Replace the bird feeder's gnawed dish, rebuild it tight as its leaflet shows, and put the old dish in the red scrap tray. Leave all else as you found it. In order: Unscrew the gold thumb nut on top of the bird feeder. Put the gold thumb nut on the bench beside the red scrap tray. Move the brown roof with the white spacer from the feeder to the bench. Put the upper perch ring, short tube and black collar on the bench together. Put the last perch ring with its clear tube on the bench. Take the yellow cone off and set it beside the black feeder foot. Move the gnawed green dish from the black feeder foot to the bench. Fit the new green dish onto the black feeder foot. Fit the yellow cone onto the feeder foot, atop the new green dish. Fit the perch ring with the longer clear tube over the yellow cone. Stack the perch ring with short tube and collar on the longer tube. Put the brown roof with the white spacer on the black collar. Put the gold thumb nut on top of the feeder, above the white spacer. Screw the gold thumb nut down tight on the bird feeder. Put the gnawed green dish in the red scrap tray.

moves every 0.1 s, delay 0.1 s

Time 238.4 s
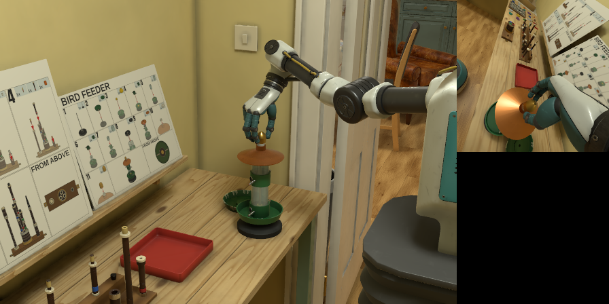C521 R526636645501600500422500437032t515523624i524570626m506570625r490540566l479539559e582595595

R500499498t500505500i500494500m500495500
R499499498
Ri500494500m500495500
Rt499499500i500494500m500495500
R501499498i500494500m500495500
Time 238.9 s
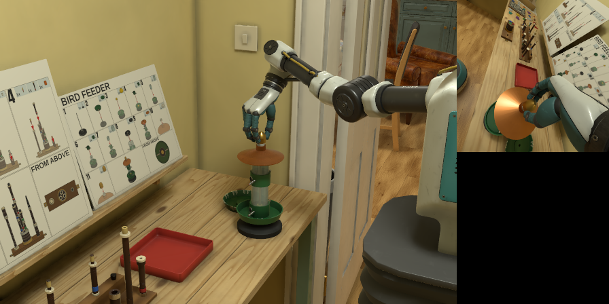C521 R525637645501600500422500437023t516526625i524564626m506564625r490540566l479539559e581594595

R501501498i499499500m500495500
R501502498t500506499i499495499m500498499
R502502498500501500500t502519495i498490497m500494497r500500498l500500498
R502501499500508500500t503530490i498485494m499489494r500500497
R502501499500515500500t504532488i497483493m499487494r500500497l501500497
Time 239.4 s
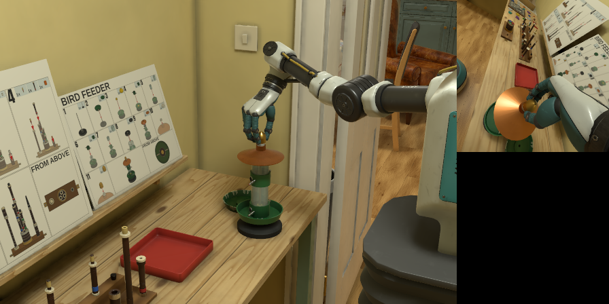C521 R525638645500600499420500440019t515527624i524561626m506561625r490540564l479539558e582596595

R502500498500520500500t504532488i497482493r500500497
R502500498500527500500m500487494r500500497l501500498
R502500498500535500500m500486494r500500497l500500498
R502500497500540500500t505530489r500500497l500500498
R502500497500546500500
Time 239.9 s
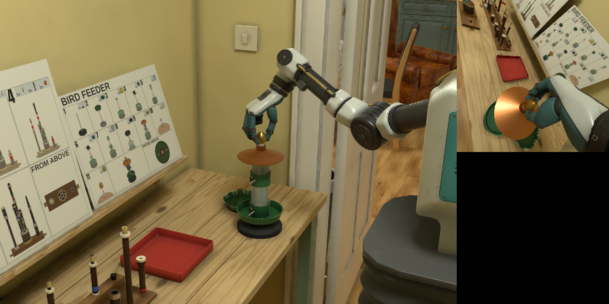C521 R525638645500600500401500487017t512529624i526560626m506561625r490540560l479540554e596615593

R502500497500550500500t508529488r500501497l500501498
R501500497500554500500
R501500497500556500500
R501500497500557500500t509529489i494482493m499485493r500501499l500501499
R501500496500558500500
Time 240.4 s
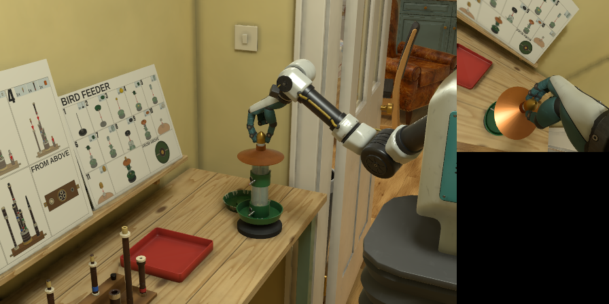C521 R526638645499600499429500571017t513529624i526561626m506561625r490541557l479541552e596628582

R501500496500557499500
R501500496500557499500t508529489r499501499l500501499
R501500496500558499500
R500500496500557499500
R500500496500555499500
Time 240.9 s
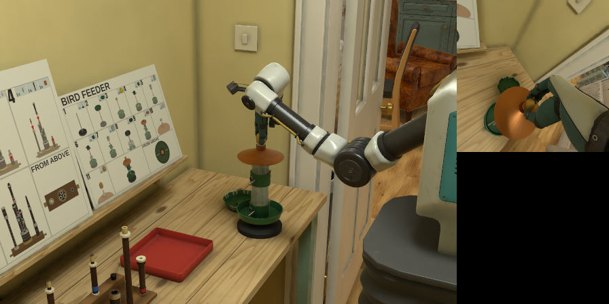C521 R526638645499600500520500598018t517528624i524562626m505560625r490542556l478542551e575624571

R499500496500552499500
R499500496500545499500t504530489i496480492m500488494r500501500
R499500497500537500500
R500500497500525500500
hold
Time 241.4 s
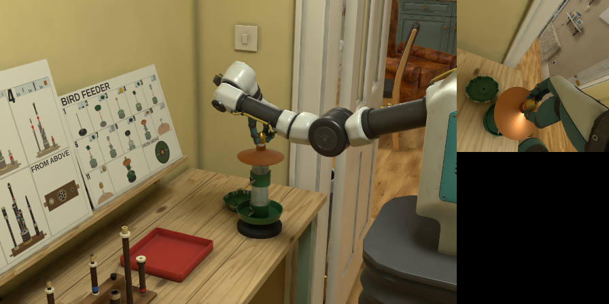C521 R526638645500600501579500561018t515528624i523562626m505560625r490543556l478542551e562605572

hold
hold
Rt504521493i498485495m501491496
R500500496499501500500t501506499i500496499m500497499
Rt500499500i500501500m500501500
R500500497t500497500i499503500m499503500
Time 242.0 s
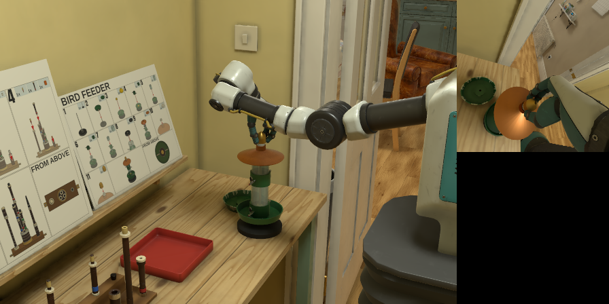C521 R526638645500600500581500559021t515527624i524564626m505562625r490543556l478542551e561603573

Rt500495500i499506500m500505500
Rt500493500i499508499m501508500r500500503l500500503
Rt500497500i499507498m501507500r500498506l500499504
Ri500502499m501504500r500499504l501497506
Rt500502500m501501500r500498505l501498503
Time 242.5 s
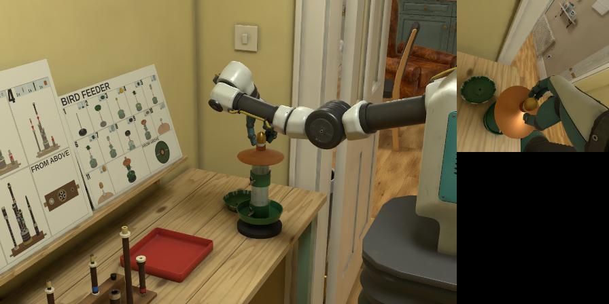C521 R526638644500600500581500559035t515522624i523572625m506571625r490542561l478541555e561603573

Ri501498500l500500502
Rr500499503l500500502
Ri500499500r500500502
Rr500500502
R500497499l501500501
hold
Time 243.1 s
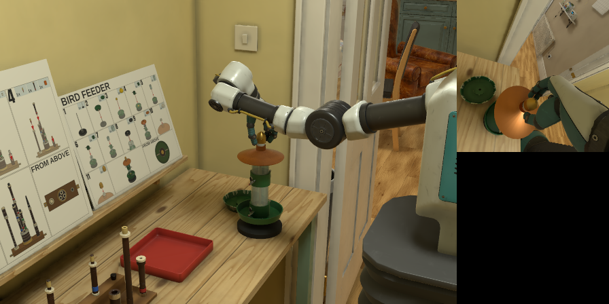C521 R526638644500600500581500559033t515523624i524570625m506571625r490540566l478540559e561603573

Rl500499501
Rl500499501
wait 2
R501496499
R500494500500498500500
R500494500500488500500
R500496499501476500500
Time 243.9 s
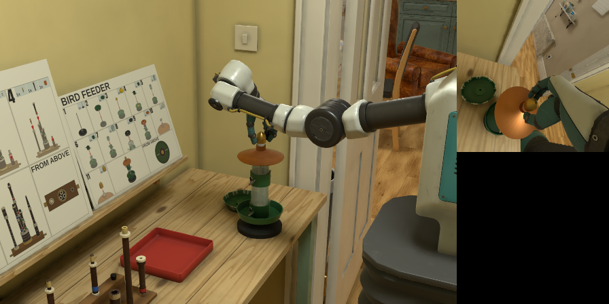C521 R525637645500600500580500561033t515523624i524570625m506571625r490540566l478539560e562604573

R502498498501464500500
R502498498500456500500
R501498498500451500500
R501498499500449500500
R500498499500448500500
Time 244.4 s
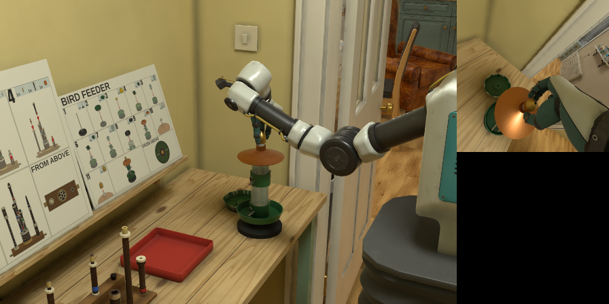C521 R525637645500600500522500598033t515523624i523570625m506571625r490540566l478539560e575624571

R501498499500448500500
R500498498500448501500
R500498498500449501500
R500497498500457501500
R501497499500467501500
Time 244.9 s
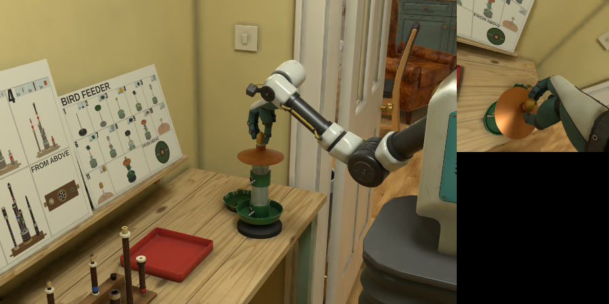C521 R525637645500600500438500578033t515523624i523570625m506571625r490540566l478539560e594628581

R501498499499481501500
hold
hold
hold
R500498499500500500500t500504500i500496500m500495500
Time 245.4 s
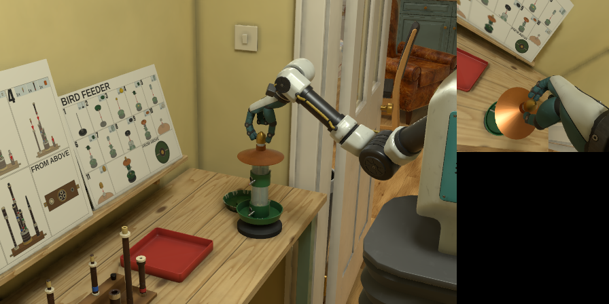C521 R525637645499600500421500562033t515523624i523570625m506571625r490540566l478539560e597627584

hold
R500498499t500504500i500496500m500495500
Rt500499500i500496500m500495500
R500499499i500496500m500495500
R500501499i500496500m500498500
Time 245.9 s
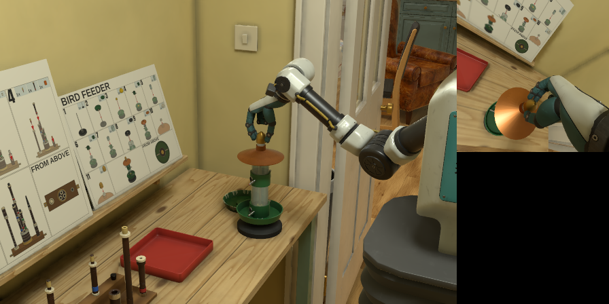C521 R525637645499600499421500562024t515525624i524565625m506564625r490540566l478539560e597627584

R501502498i500496500m500501500
R501502498500502500500i500498500
R501500498500510500500t501512498i499496499m500494498r500500499l501500499
R501500498500520499500t502523493i498490496m499488495r500500497l501500497
R501499498500531499500t503531489i498485494m499484493
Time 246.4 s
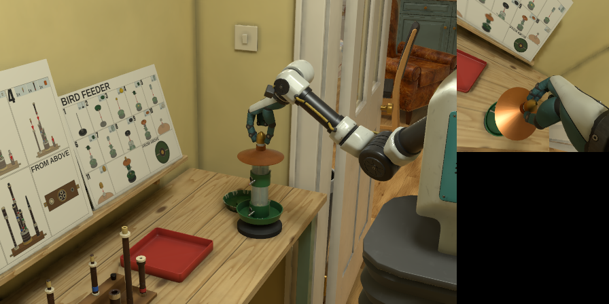C521 R525638645499600499427500568021t515527624i524562625m507563625r490540566l479539559e595628582

R501499498500539500500t504529489r500500497l501500497
R501498498501543500500m499483493r500500497l501501497
R501498498501543499500
R501498498500544499500r500500497l500500498
R502498498500543499500t507528490m499482492l500500498
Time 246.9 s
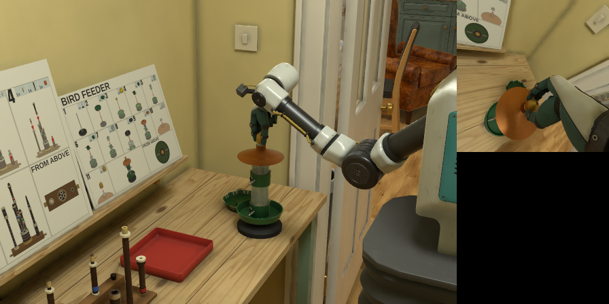C521 R525638645499600500487500599018t513529624i525560625m506563625r490540561l479540555e580627572

R502498497500543500500i497486495r500501497l500500498
R502498497500544500500
R501498497500545499500r500501498l500501499
R501498496500543499500
R501498496500536500500
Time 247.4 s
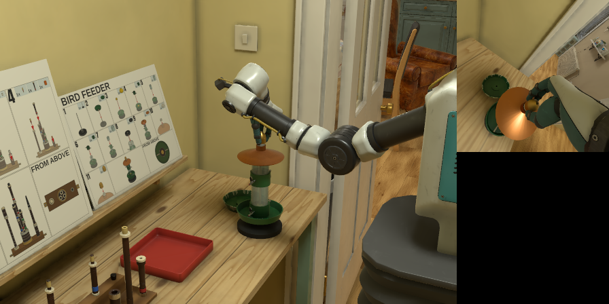C521 R525638645500600501559500581017t512529624i525560625m505564626r490541557l479540552e565612571

R501498496499527500500t509527490m500481491r500501499l500501499
R500498495499515500500
Rt511527489r499501499l500501499
hold
Rt512527489m498480490r500501499
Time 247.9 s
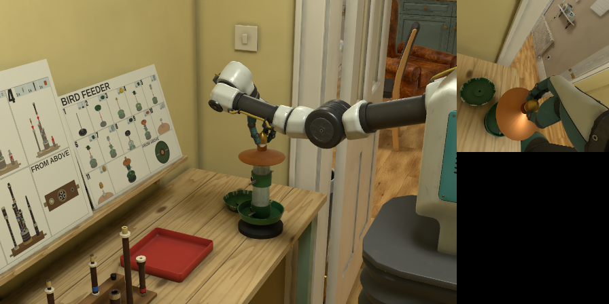C521 R526638645501600501581499559017t511530623i525559625m507564626r490542556l478542551e561603572

R499498497
Rt506514496i498493498m500489496
Rt499500500i501500500m501499500r500499500
R499498497499501501500t499498500i500502500m501502500
Rt499496500i500504500m501503500
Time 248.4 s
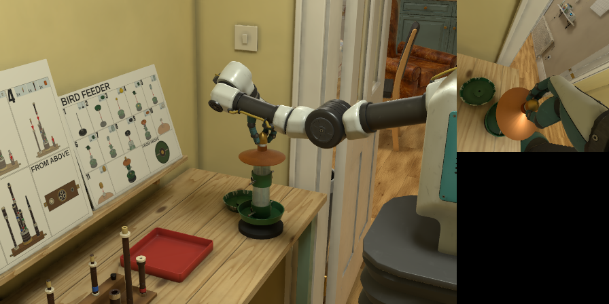C521 R526638645500600501581499559020t512529623i526561625m506566627r490542556l478542551e561602572

Rt500493500i500508500m501505499r500499502l500499501
R500499498t502495501i499509500r500499503l501498505
Ri498507500m500502499r500499507l500499504
Rt502500500i499502500m500500499l501498504
Rt502500500m499499500l501499504
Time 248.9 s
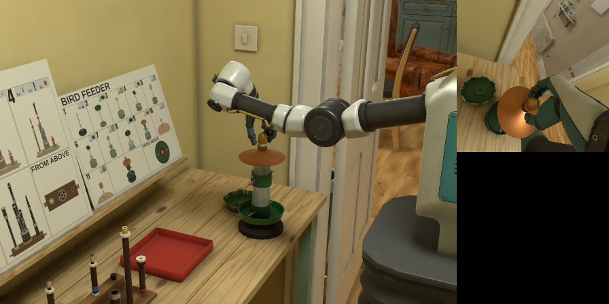C521 R525638644500600500582500558034t513523624i524572625m507572625r490540561l478540555e561602573

Ri500499500r500500502l501499504
Rm500499500r500500502
Rt500493500i500506500m500506500r500500502
R501496498500499500500t500490500i500510500m500509500
R501493498500497500500m500508500
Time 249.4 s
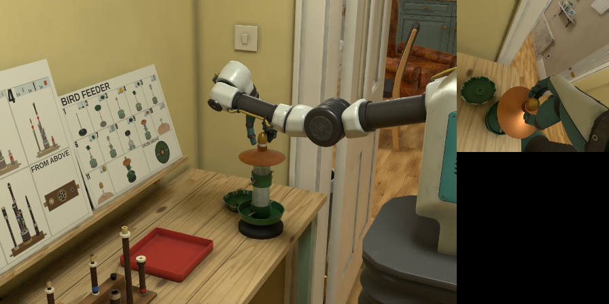C521 R525638644500600500581500558040t515520624i524574625m506574625r490540565l479539559e561602573

R501488498500494500500
R501482498500491500500
R501476499501488500500
R502472500501485500500
R504466502502482501500
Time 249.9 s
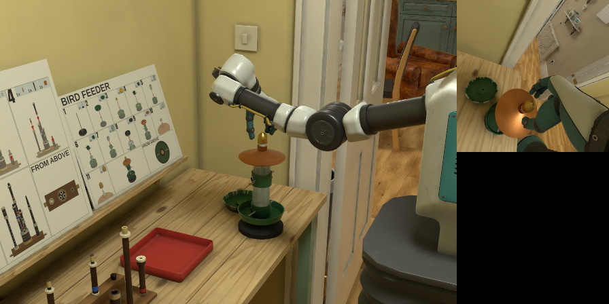C521 R525631645500600501572500569052t515513624i524580625m506580625r490540565l479539559e563606572

R507462505503481502500
R509461508504481503500
R510461510504480504500
R511461511505480504500
R512461512505481504500
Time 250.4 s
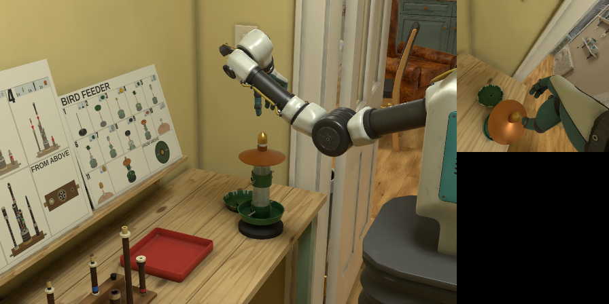C521 R529612649494600505545498589052t515513624i524580625m506580625r490540565l479539559e568609577

R512461513505481505500
R512463513506481505500
R511464513506481505500
R511467514506481505500
R510468514505481505500
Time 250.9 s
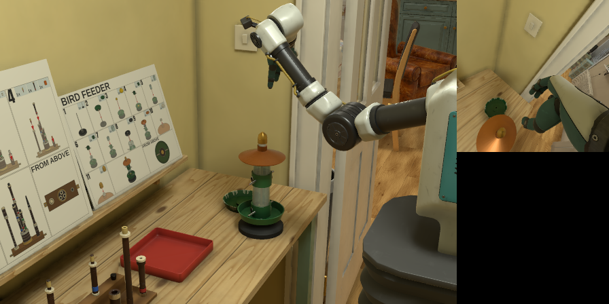C521 R534595656484598511513491599052t515513624i524580625m506580625r490540565l479539559e577607586

R510471514505481505500
R508474514506481505500
R508477515506481505500
R506481515505481505500
R505485516505481505500
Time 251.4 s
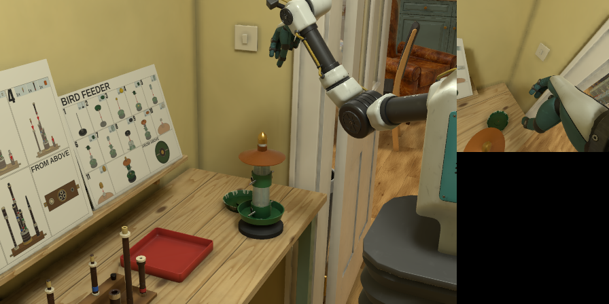C521 R538582665472595513481482596052t515513624i524580625m506580625r490540565l479539559e589602596

R504490516506481505500
R502496517506481505500
R499505517505481505500
R497514518505481505500
R495525517505482505500
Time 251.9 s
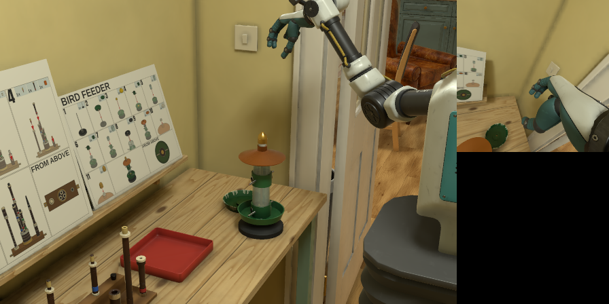C521 R538581674461592510452471583052t515513624i524580625m506580625r490540565l479539559e604600603

R494535515505483505500
R495547511504485504500
R496554507503488504500
R497558502503491503500
R498558498502493502500
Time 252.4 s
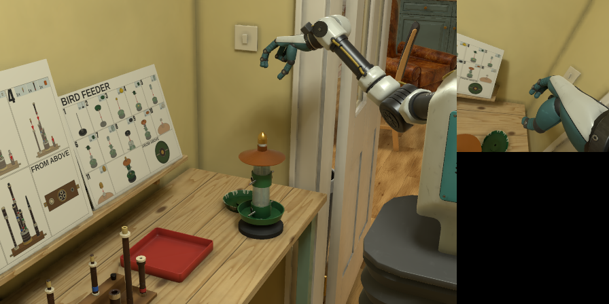C521 R535602680453588505435462565052t515513624i524580625m506580625r490540565l479539559e615606603

R500558495501495501500
R500557494501496501500
R500557492
R500556491
R501557490
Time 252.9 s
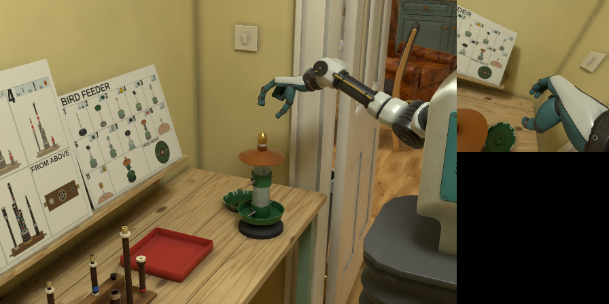C521 R534632678451587503431459559052t515513624i524580625m506580625r490540565l479539559e621616598

R502555490
R501552489
R501546490
R501537491
R501529493
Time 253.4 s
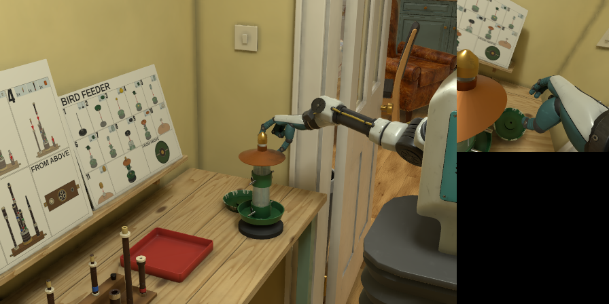C521 R535659674451587503431459560052t515513624i524580625m506580625r490540565l479539559e621624592

R501519495
R501511496
R501504497
hold
hold
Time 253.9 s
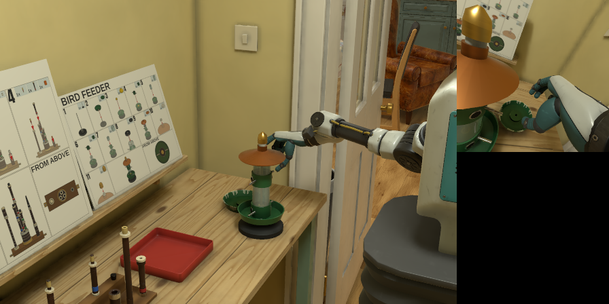C521 R535667673451587503431459560052t515513624i524580625m506580625r490540565l479539559e619625591

hold
hold
hold
R500496498
hold
R500497498
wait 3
R500500498
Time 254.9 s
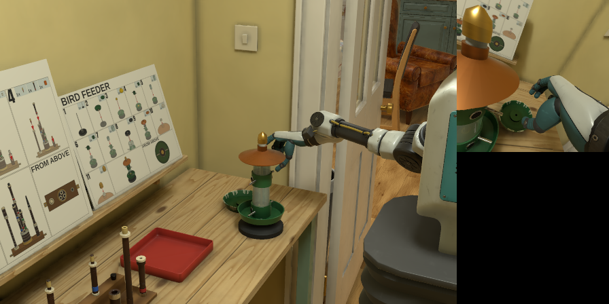C521 R535667673451587503431459560052t515513624i524580625m506580625r490540565l479539559e619625591

R500506498e499506501
R500514498e500515502
R501523498e500523502
R501527499e499524502
R501523499e499523502
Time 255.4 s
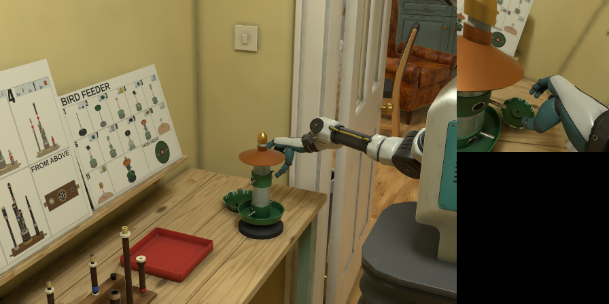C521 R535675672451587503431459560052t515513624i524580625m506580625r490540565l479539559e619633591

R500521498e500522502
R500517498e501521502
R500517498e501521502
R501517499e502521503
R501518499e502521503
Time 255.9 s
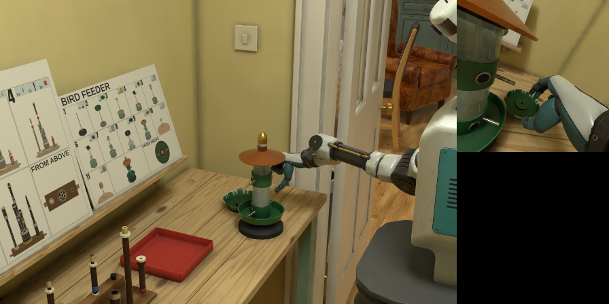C521 R535687673451587503431459560052t515513624i524580625m506580625r490540565l479539559e620645591

R500513499e504521503
Re505515503
hold
hold
hold
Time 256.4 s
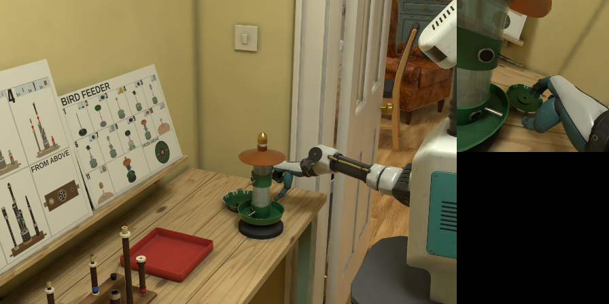C521 R534691673451587503431459560052t515513624i524580625m506580625r490540565l479539559e622651592

hold
hold
R500501498t500510500i500492500m500492500
R499504497t500513500i500488500m500488500
R496510497t500512500i500488500m500488500
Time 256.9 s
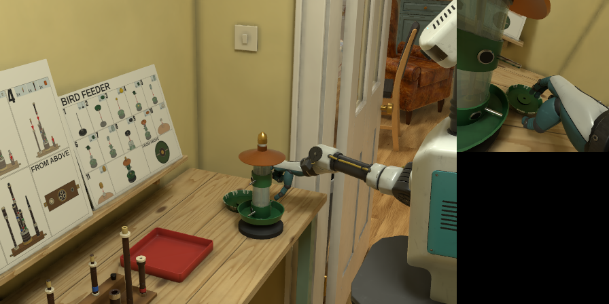C521 R534692673451587503431459560043t515518624i524576625m506576625r490540565l479539559e621651592

R494514497t500503499i499498499m500498499
R491518498500501500500t502519495i499491498m500491497r500500498l500501499
R490520498t500502500i500496500m500497500r500500501l500500501
R490518498i500498501l500500501
R493513499t500500501i500500501m500499500r500500501l500500501
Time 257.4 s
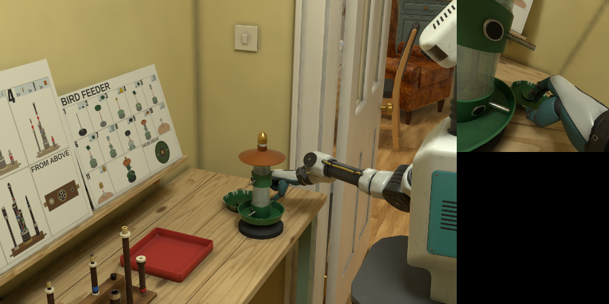C521 R530701672451587503431459560016t516533623i524564625m506564624r490540565l479539559e612652591

R495508499t502521493i499490497m499490496r500500497l500500498
R497504498t500504499i500497499m500497499r500500499l500500499
R499501497t499492502i500503501m500503502r500500501
R500499498t499485505i501506502m501507503l500500501
Rt500492502m500504501
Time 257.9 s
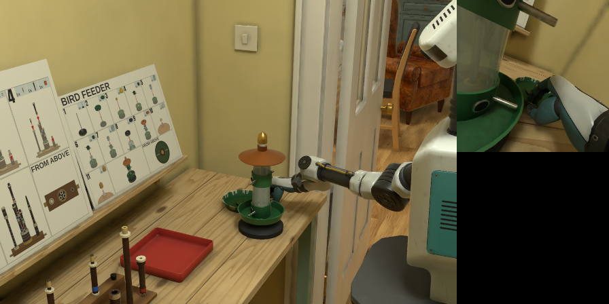C521 R528705673451587503431459560015t515533623i523563625m506563625r490540565l479539559e608651591

Rm500501500
hold
Rt500497501
R500498499t499496501
R499498499
Rt499496501
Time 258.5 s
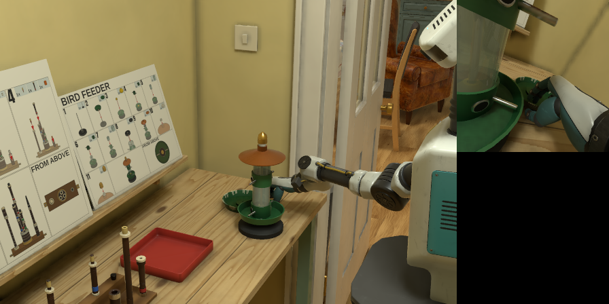C521 R528705673451587503431459560020t516530624i524565625m506565625r490540566l478539559e607651591

hold
hold
Rt500504500i500495500m500496500
Rt500505500
Rt500505500i500494500m500495500
Rt499504500i500494500m500495500
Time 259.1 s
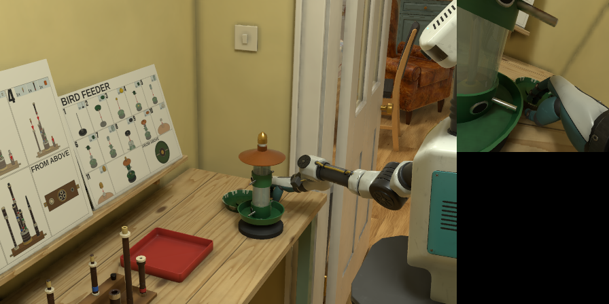C521 R528705673451587503431459560013t516533624i524561626m506561625r490540566l478539559e607651591

Rt499504500i500494500m500495500
Rt500504500i500494500m500495500
Rt500505500i499499499m500495500
Rt500505500m500495500
R501496498t501508497i498493498m500497498
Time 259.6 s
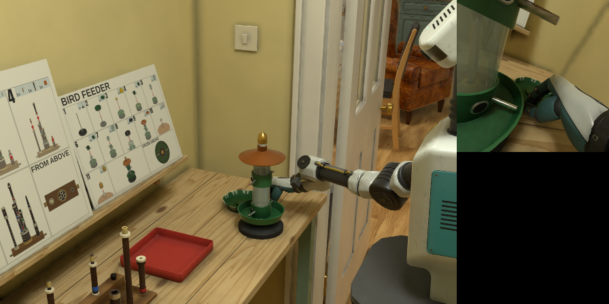C521 R528705673451587503431459560001t515538625i524555626m506554625r490540566l478539559e607651591

R501493498t503526487i497483494m499489493r500500497l500500498
R501487498t506540474i494475488m498481487l501500497
R501480498t507544470i493475486m498480486r500500497
R502472499i492477488m498478486r500500497l501501497
R503464499500499500500i493476487
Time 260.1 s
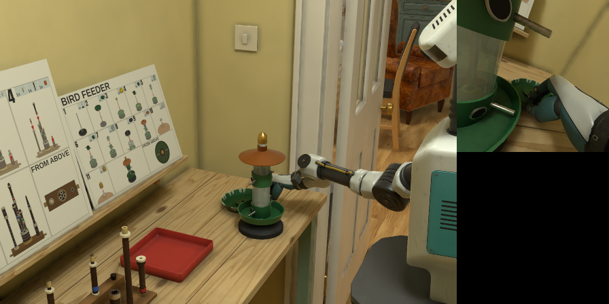C521 R528700673451587503431459560000t514541623i524552625m506553624r490540563l479539557e611652591

R506457500500498501500t508542472r500500497l500500498
R509450500501498501500i493475486m498478485r500500497l500500498
R512445501501497501500
R513443501501496501500r499501497l500501498
R514442502500496502500
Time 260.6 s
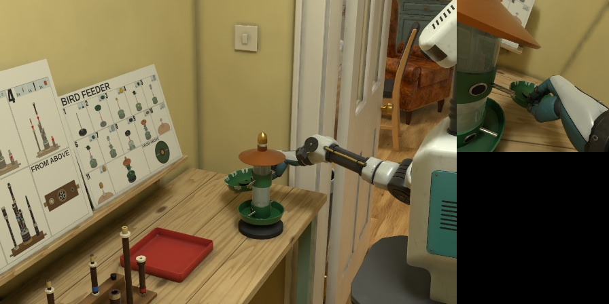C521 R532678674451587503430458557000t514542623i524552626m506553625r491540559l479540553e623646596

R515441501500496502500
R515442501501496501500r500501499l500501499
R514442500501496501500
R512441498501495502500
R510441495500495502500m498477484r500502499
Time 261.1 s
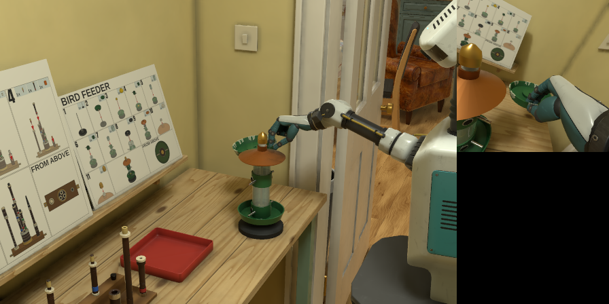C521 R539649675449586500427456552000t514542623i524552626m506553625r490542556l478541551e634631603

R505443490501494502500
R499449484501494502500
R492457477501494502500
R486467472501494502500
R479477466501494502500
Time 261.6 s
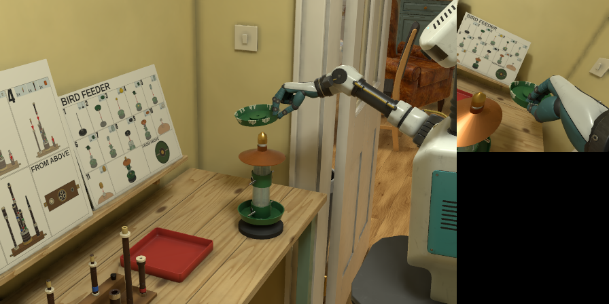C521 R538625668446584496423453544000t514542623i524552626m506553625r490543556l478541551e636623606

R472487461501494502500
R466497456501494502500
R464505455501495502500
R464510456500495502500
R464514458500496502500
